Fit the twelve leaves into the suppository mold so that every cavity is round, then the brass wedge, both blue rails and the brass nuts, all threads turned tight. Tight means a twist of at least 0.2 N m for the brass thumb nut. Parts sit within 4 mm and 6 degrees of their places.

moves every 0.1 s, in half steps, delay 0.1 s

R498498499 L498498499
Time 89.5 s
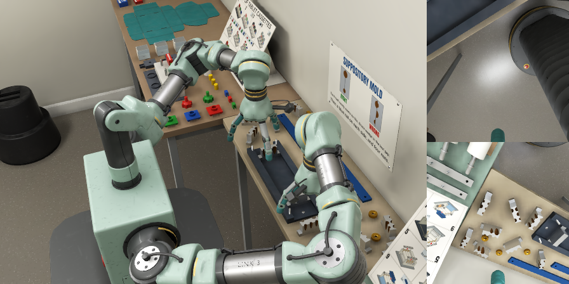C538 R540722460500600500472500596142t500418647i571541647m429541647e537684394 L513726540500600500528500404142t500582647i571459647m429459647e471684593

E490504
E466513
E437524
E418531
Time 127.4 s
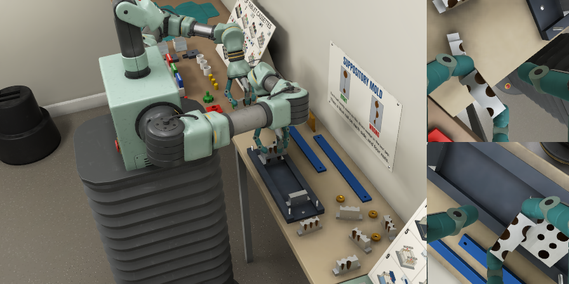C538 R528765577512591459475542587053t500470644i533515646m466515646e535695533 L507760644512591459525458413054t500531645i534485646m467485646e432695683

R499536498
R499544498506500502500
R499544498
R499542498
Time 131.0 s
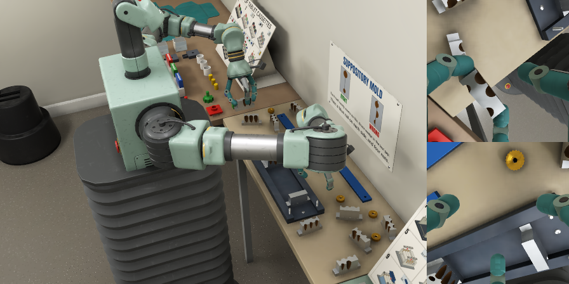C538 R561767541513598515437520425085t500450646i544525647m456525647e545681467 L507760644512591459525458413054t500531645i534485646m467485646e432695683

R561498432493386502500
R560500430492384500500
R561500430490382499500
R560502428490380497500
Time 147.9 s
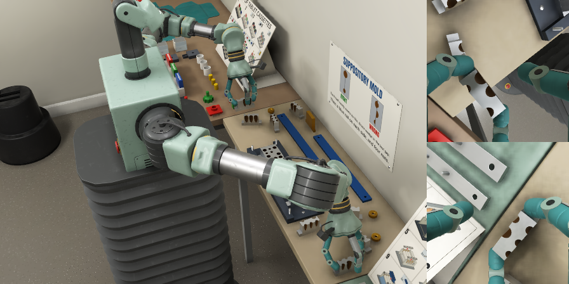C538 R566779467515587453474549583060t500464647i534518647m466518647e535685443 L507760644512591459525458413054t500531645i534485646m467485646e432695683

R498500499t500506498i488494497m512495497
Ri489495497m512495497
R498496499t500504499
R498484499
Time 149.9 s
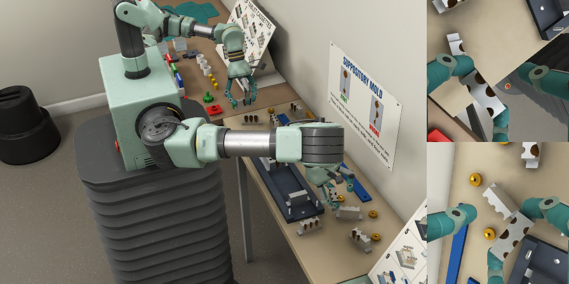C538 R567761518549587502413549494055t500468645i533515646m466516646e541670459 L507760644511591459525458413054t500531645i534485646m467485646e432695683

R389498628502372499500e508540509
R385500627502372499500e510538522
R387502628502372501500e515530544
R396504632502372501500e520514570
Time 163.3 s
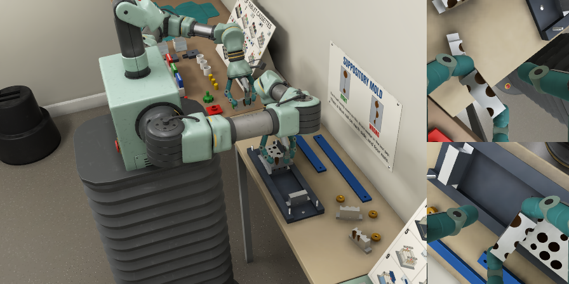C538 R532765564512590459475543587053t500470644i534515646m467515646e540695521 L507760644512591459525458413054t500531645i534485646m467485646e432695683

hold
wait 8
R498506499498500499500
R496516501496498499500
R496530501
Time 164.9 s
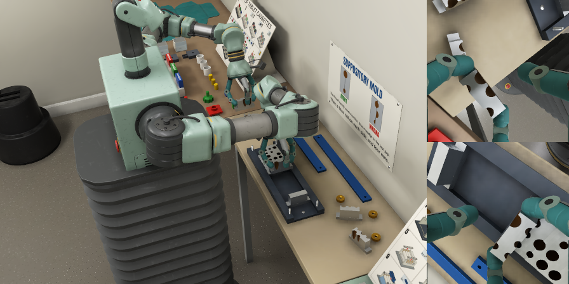C538 R532772564512590457475544586053t500470644i534515646m467515646e539700523 L507760644512591459525458413054t500531645i534485646m467485646e432695683

R498528499
R498520501
R496512505
R495506505
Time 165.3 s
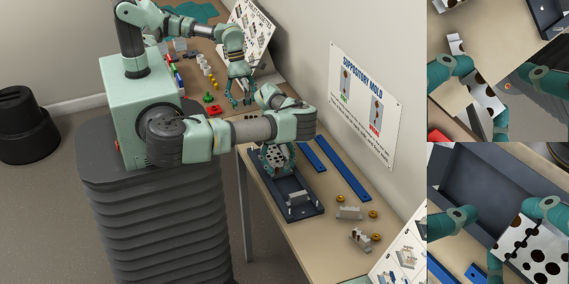C538 R532777564512590458475544586053t500470644i534515646m467515646e538703523 L507760644512591459525458413054t500531645i534485646m467485646e432695683

R497502503m511497498
R498500501t500495501i493500499m507500499
R498500499t500488502i502505500m498505500
Rt500483503i507508501m492508501
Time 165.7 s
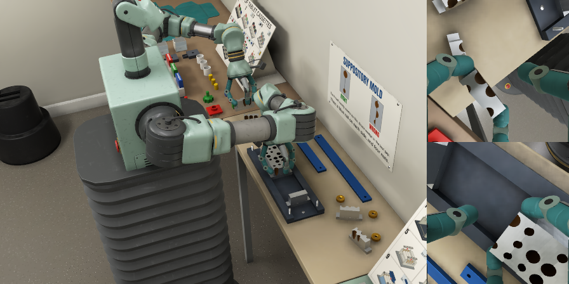C538 R532777565512590458475544586054t500469644i534515646m466515646e538703524 L507760644512591459525458413054t500531645i534485646m467485646e432695683

Rt500487502i508509501m492509501 L499496496
R499496498i507507501m493507501 L503496482
R499494496i503503500m498503500 L508496463
R499482496t500496500i503502500m497502500 L519494433
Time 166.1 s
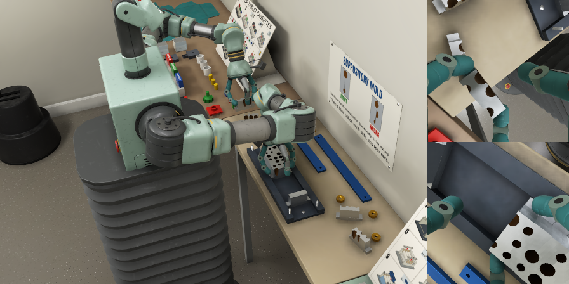C538 R532778565512590458475544586078t500453647i541523647m459523647e538703524 L507760643512591459525458413054t500531645i534485646m467485646e432695683

R500470494500502500500 L527492406
R507452481500508500500 L536490379
R519442462500518500500 L541490362e598522478
R538448432500534500500 L544492352e608528471
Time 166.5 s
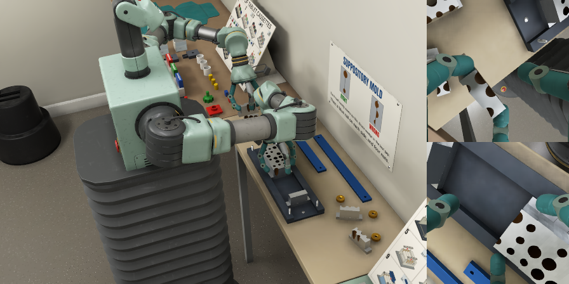C538 R532774565512590458475544586084t500450647i543525647m457525647e538701523 L511760632511591459525458413054t500531645i534485646m467485646e439698682

R555460401502550501500 L544496346e617532461
R573474375502564501500 L544498344e622534452
R582480357502572501500 L544502344e625538440
R588486346500578500500 L544504344
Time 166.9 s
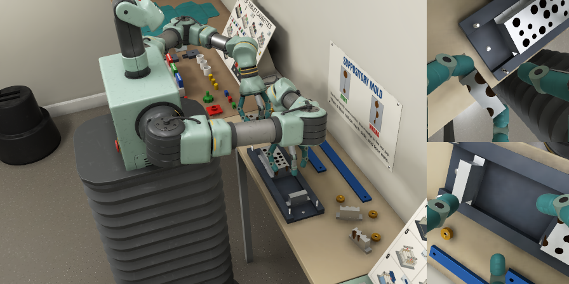C538 R541767550500590457499543590085t500449647i544525647m456525647e545697504 L519759607511591459525458413054t500531645i534485646m467485646e461704675

R589490340500580500500 L544508346
R590494338500582500500 L544512346
R590496338501582498500 L543514348
R590498338501582498500 L542516354
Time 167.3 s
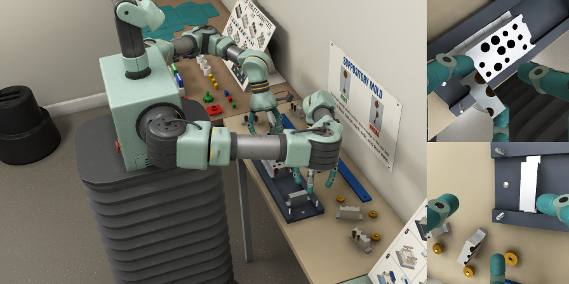C538 R553766530485590460531543585085t500449647i544525647m456525647e546697486 L525761586511591460525458413054t500531645i534485646m467485646e475708666

R590498338501580498500 L536516367501502498500
R585496347501576498500 L529514392
R577496360501570498500 L521510419
R561496387501558498500 L512504451
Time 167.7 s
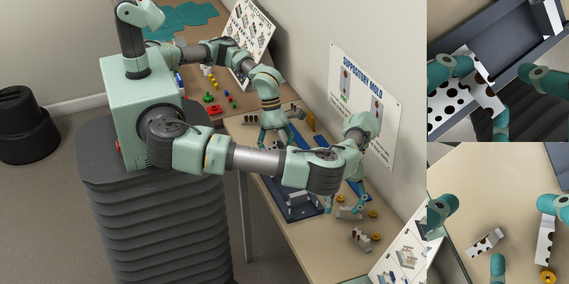C538 R566766506470590470564543564085t500449647i544525647m456525647e543698467 L531764565511591460525458413054t500531645i534485646m467485646e490713651

R543498415498544499500
R525498449498526499500 L500498492
hold
hold
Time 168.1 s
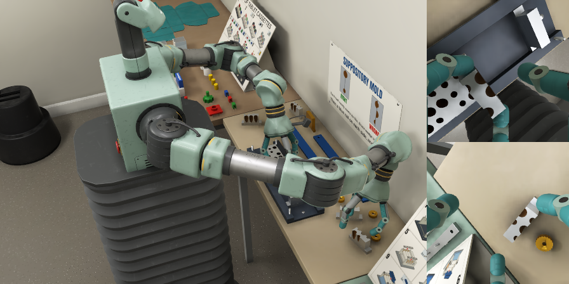C538 R575767491463591479579543545085t500449647i544525647m456525647e542697460 L533765559511591460524458412054t500531645i534485646m467485646e494714646

hold
hold
hold
hold
hold
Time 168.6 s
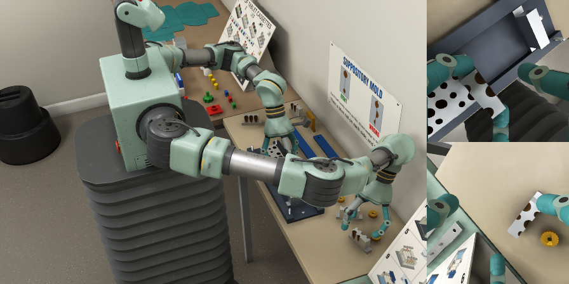C538 R575767489463591480580543543085t500449647i544525647m456525647e541697460 L533765559511591460524458413054t500531645i534485646m467485646e494714645

R497496503 L495496503
R496496505 L495496505
hold
R496496505
hold
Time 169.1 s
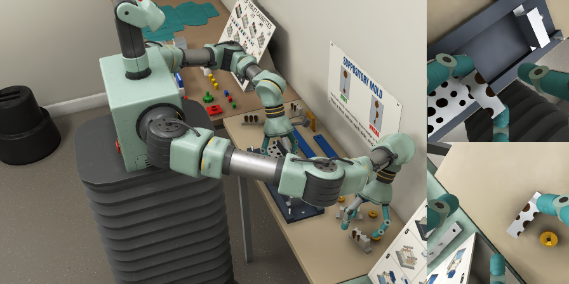C538 R575767490463590480580543543085t500449647i544525647m456525647e542697460 L533765559512591460524458413054t500531645i534485646m467485646e494714646

hold
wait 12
R494508498t500503500i497498500m503499500 L498508501498500499500
R492522498m504498499 L499520504498502499500
R493542496501500498500t500507499i492495499m508495499 L499534504
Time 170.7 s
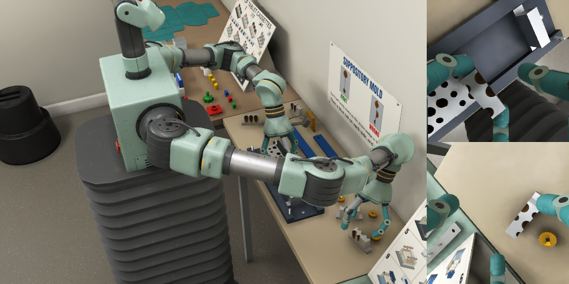C538 R575767490463591480580542543083t500450647i543525647m457525647e542698461 L533765559512591459524458413054t500531645i534485646m467485646e494714646

R494556498t500502500i498499500m502499500 L499542504
R496558499i501500500m499500501 L498544501
R496554501t500504500i497498500m503498500 L498542501
R496538501t500512500i489494500m510494500 L498536501
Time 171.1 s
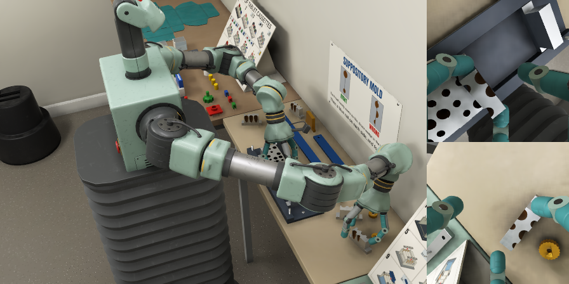C538 R575775490463591480580542543076t500454647i540523647m460523647e541702461 L533772560511590459524457413054t500531645i534485646m467485646e492718646

R496524501t500512500i489494500 L495528503
R498512501t500502500i498499500m502499500 L495520505
Rt500501499i495498499m505498499 L496512507
Rt500503498i490496497m510496497 L496506507
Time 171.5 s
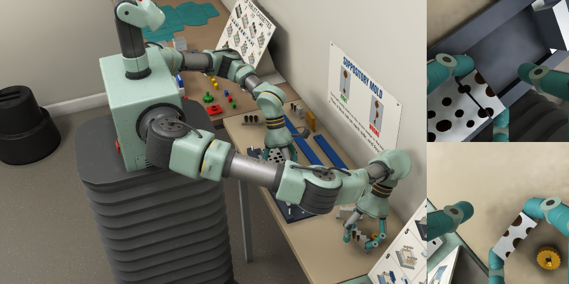C538 R575780490463591480580542543061t500463647i535518647m465518647e540705463 L533777560511590459523457413054t500531645i534485646m467485646e491721645

Rt500508497i487494496m513494496 L496502507t500501500m510502498
Rt500506498 L496500505t500504501i493500499m506500499
R498494501 L497500503t500512502i501495500m498495500
R498482501 Lt500516502i507492501m492492501
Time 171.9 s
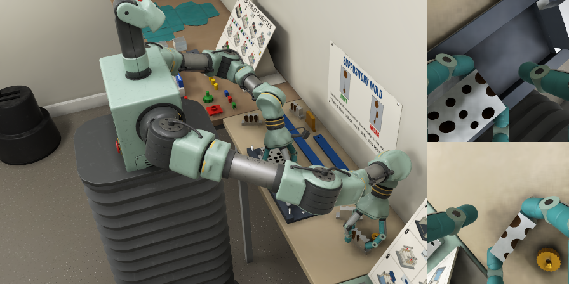C538 R575780490463591480580542543054t500470644i534515646m466515646e540706463 L533778561511590459523457413057t500535646i534484646m466485646e490721646

R498468501 L496498501t500513501i508491500m491491500
R498448501 Li507493500m493492500
R496432501500498500500 L496494501t500502500i503497500m498497500
R490420499500488500500 L498484499t500504500i503498500m497498500
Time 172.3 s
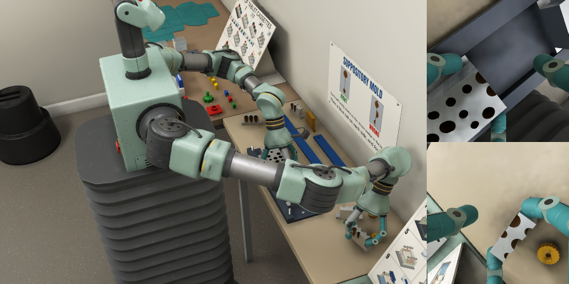C538 R575775490463591480580542544053t500470644i534515646m466515646e541702461 L533778561511590459524457413080t500547647i542475647m458476646e490721646

R480420498500474500500 L499470504t500503500m498499500
R466436496500450500500 L501452517502508499500
R452458495500430500500 L506442539504516499500
R440476491498408501500 L512446574508530500500
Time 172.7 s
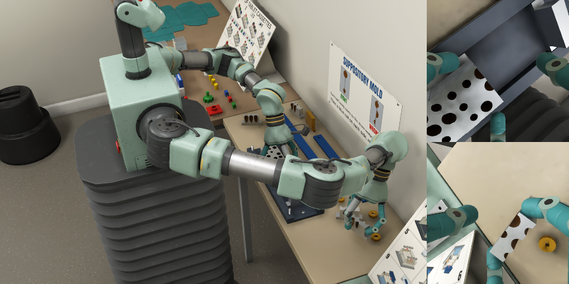C538 R573765489467591475572541555053t500470644i534515646m466515646e541696458 L533773562511591459522458412085t500550647i543475647m457475646e491719646

R430486489498394501500 L518462605514542502500
R426486489498386501500 L524474634518552503500
R422482488499384502500 L530480652520560502500
R426476489500390500500 L530484665521566500500
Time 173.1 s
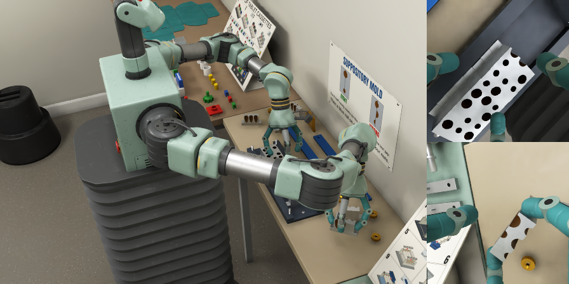C538 R563763487485591460533542584053t500470644i534515646m466515646e539691452 L536768577502593465503464407085t500550647i544475647m456475646e491709652

R430472489500398500500 L531486669522568496500
R443480490500418500500 L530490671523570494500
R457488492499438502500 L530492671521570491500
R472494496499462502500 L531496669521570491500
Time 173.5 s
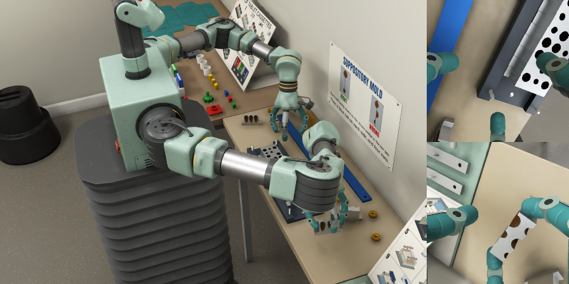C538 R554760485507591458487542590053t500470644i534515646m466515646e536686445 L541767603493597476469475408085t500550647i544475647m456475646e489697658

R486496498499480502500 L530500671522570490500
L528504670520570487500
R496496501 L528506670519570485500
L525508661517566484500
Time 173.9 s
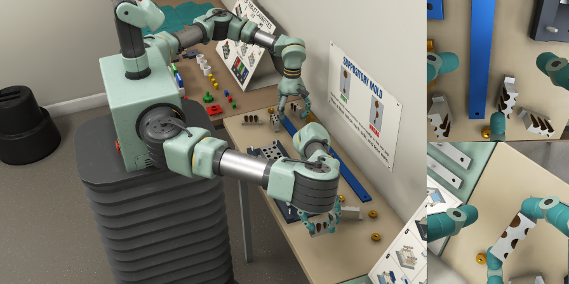C538 R552760485512591459475542587053t500470644i534515646m466515646e535685443 L546767629492599489437487423085t500550647i544475647m456475646e487690661

L522508648515560485500
L518506619512550487500
L514502591509538490500
L507500556506524493500
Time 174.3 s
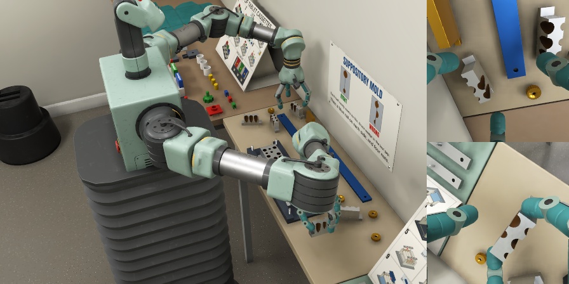C538 R552760485512591459475542587053t500470644i534515646m466515646e535685443 L550769653498600498415498448085t500550647i544475647m456475646e484689664

hold
hold
hold
L498496499
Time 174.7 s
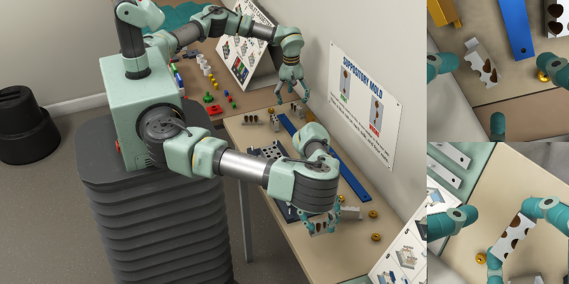C538 R552760485512591459475542587053t500470644i534515646m466515646e535685443 L551769657500600500412500452085t500550647i544475647m456475646e483689664

hold
hold
hold
R499498498
L497498495
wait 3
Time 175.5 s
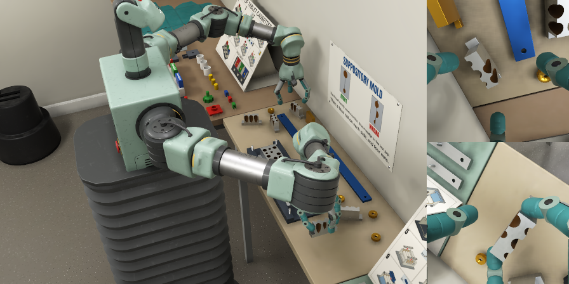C538 R552760485512591459475542587053t500470644i534515646m466515646e535685442 L551769656500600500412500452085t500550647i544475647m456475646e483689664

hold
hold
L498496499
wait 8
L497510497t500498500i499501500m502501500
L497524497501502498500t500497500i497502500m503502500
L499542498t500494499i492505499m508505499
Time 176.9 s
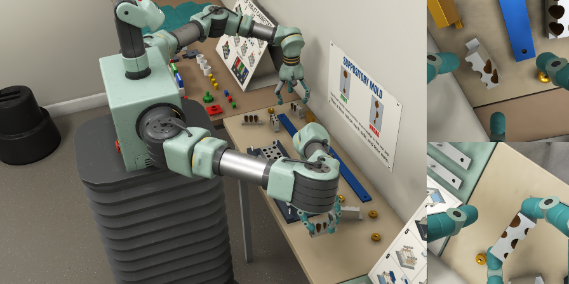C538 R552760485512591459475542587053t500470644i534515646m466515646e535685442 L551770656500600500412500452084t500549647i543475647m457475646e483689664

L499554498t500498500i498501500m502501500
L499556498t500494500i493504500m507504500
L496552499t500496501i497502501m503502501
L496538499t500488500i490506500m510506500
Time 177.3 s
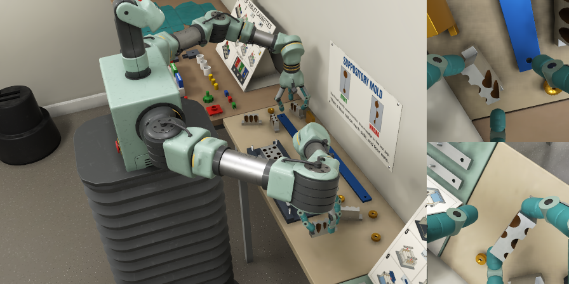C538 R552760485512591459475542587053t500470644i534515646m466515646e535685442 L551778656500600500412500453071t500544646i538478646m463478646e484693663

R498496499 L496524499t500498500i499501500m501501500
L498512499t500497499i494503499m505503499
Lt500496499i490505498m509504498
Lt500492498i487507496m513506497
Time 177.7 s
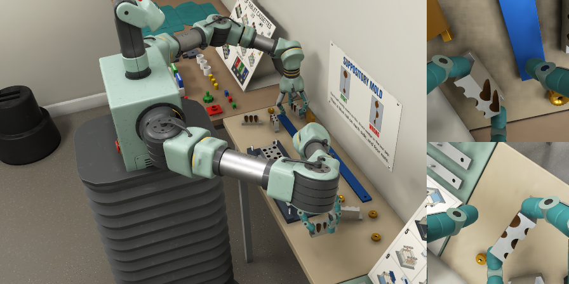C538 R552760485512591459475542587053t500470644i534515646m466515646e535685442 L551782656501600500412500453061t500538646i534482647m466482646e485696661

hold
hold
L498496499
L498486499
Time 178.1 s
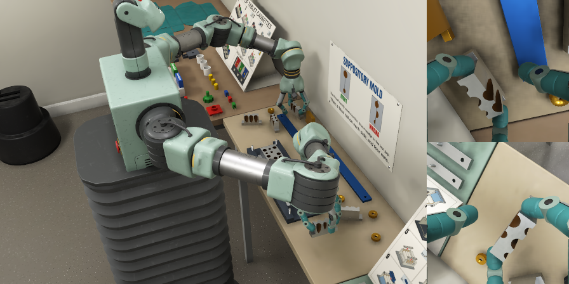C538 R552760485512591459475542587053t500470644i534515646m466515646e535685442 L551782656501600500412501453054t500531645i534485646m467484646e485697661

L498472499
L498450499
L496430499500502500500
L485418487500510500500
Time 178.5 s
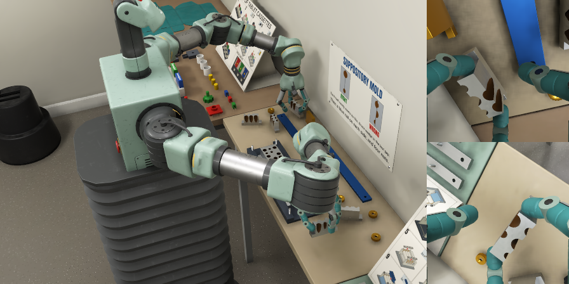C538 R552760485512591459475542587053t500470644i534515646m466515646e535685442 L552778656501600500412500453054t500531645i534486646m467485646e485695662

L468414472500520500500
L444430449500538500500
L423450428500554500500e460468532
L402474407500570500500e458478532
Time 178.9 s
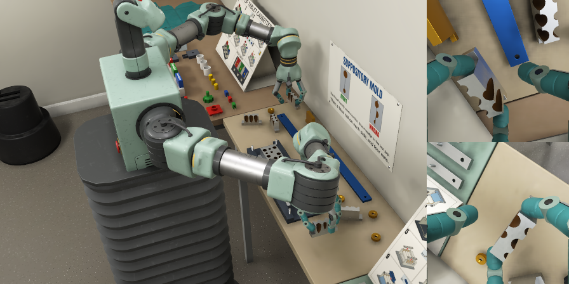C538 R552760485512591459475542587053t500470644i534515646m466515646e535685442 L547767652501600500407501464054t500531645i534486646m467485646e481687666

L390488396500578500500e459488528
L386498390500580500500
L388506395499576502500
L397522410499562502500
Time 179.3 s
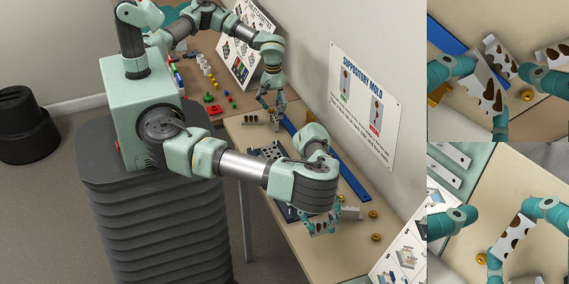C538 R552760485512591459475542587053t500470644i534515646m466515646e535685442 L529765634501600500400501508054t500531645i534486646m467485646e473684671

L410536431499548502500
L436550455499530502500
L463560475
L484560489
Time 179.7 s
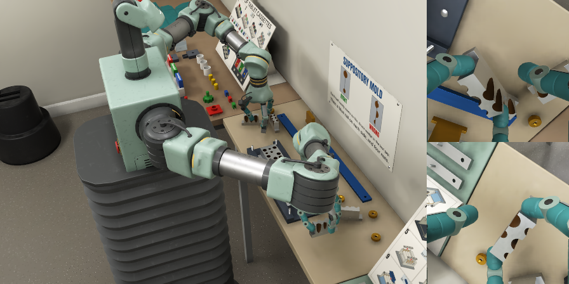C538 R552760485512591459475542587053t500470644i534515646m466515646e535685442 L519771626500600500404500528054t500531645i534486646m467485646e472685672

L493556496
L496544499
L496534499t500501500i489503498m511502498
L498522499t500504501i493500499m506500499
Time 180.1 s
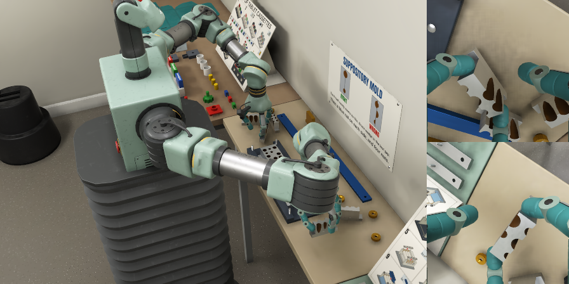C538 R552760485512591459475542587053t500470644i534515646m466515646e535685442 L518780625500600500404500529054t500531645i534486646m467485646e473691671

L498514499t500511502i502495501m498495501
Lt500515502i508492501m492492501
Lt500513501i508491500m492491500
L498498499i507493500m493493500
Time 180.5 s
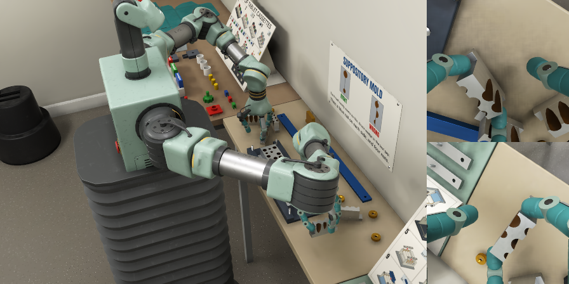C538 R552760485512591459475542587053t500470644i534515646m466515646e535685442 L518782625500600500404500529069t500543647i538481647m463480647e473693671

Li503496500m497497500
L498494499m499500500
L498492499t500503500i502499500m498500500
L498482499
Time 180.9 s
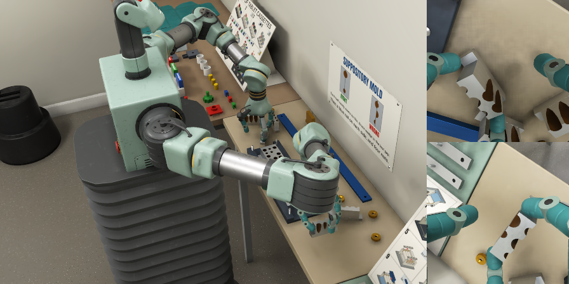C538 R552760485512591459475542587053t500470644i534515646m466515646e535685442 L518782625500600500404500529081t500548646i542476647m458475647e473693671

L498470499
L498450499
L498436499500498500500
L504434501500486500500
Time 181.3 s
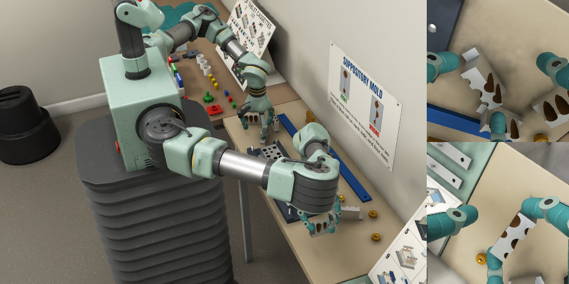C538 R552760485512591459475542587053t500470644i534515646m466515646e535685442 L518778625500600500404500529084t500550646i544475646m457475647e473691671

L512444501501472502500
L522462504500446506500
L526476503501424511500
L520488502498402514500
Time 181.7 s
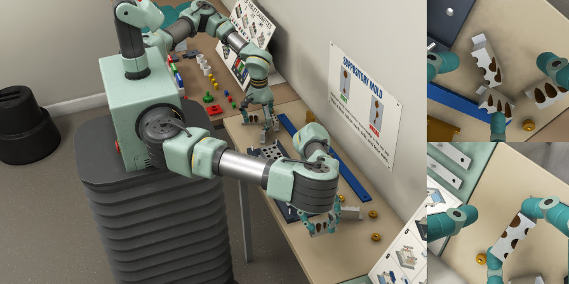C538 R552760485512591459475542587053t500470644i534515646m466515646e535685442 L520770626498600500401498513085t500550646i544475646m457475647e473686671

L511494497498388516500
L504496495493378517500
L500496494491374516500
L497496495488372513500
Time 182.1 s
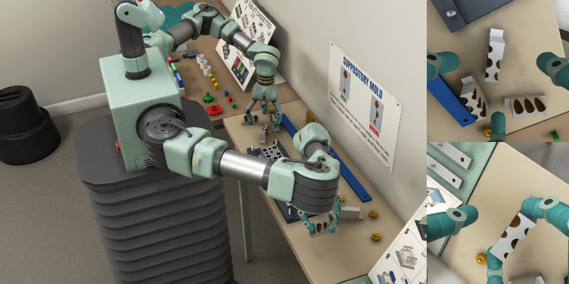C538 R552760485512591459475542587053t500470644i534515646m466515646e535685442 L522769625491599494415489449085t500550646i544475646m457475647e474690670

L499496496486372513500
L501498496485372510500
L502498499483372508500
L503496497482372505500
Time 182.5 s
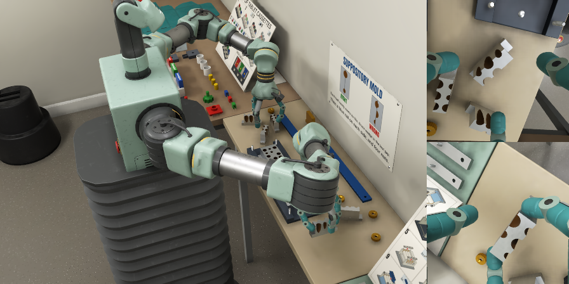C538 R552760485512591459475542587053t500470644i534515646m466515646e535685442 L522769624492598482458480412085t500550646i544475646m457475647e470694672

L502494499482378503500
L502492499487410501500
L501494498492446500500
L501496498
